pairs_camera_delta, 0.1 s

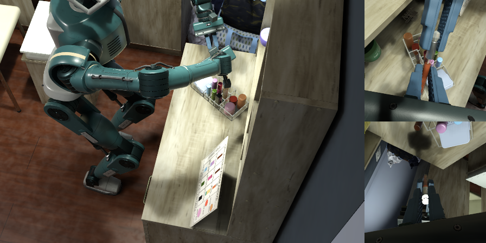R 124 -241 1909, -3 -26 96, -85 51 11, 11. L 120 -260 1957, 24 94 26, -97 24 3, 12. Base. Camera 1722, 1 -52 -86

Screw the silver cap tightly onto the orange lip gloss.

R: position x=-2 y=-1 z=+1 rotation rx=-1.3 ry=-6.4 rz=+24.3 grip=-11 | L: position x=+1 y=+0 z=+0 rotation rx=+0.5 ry=+1.0 rz=-3.5 grip=-12 | base forward=+0 left=+0 turn_left=+0.0
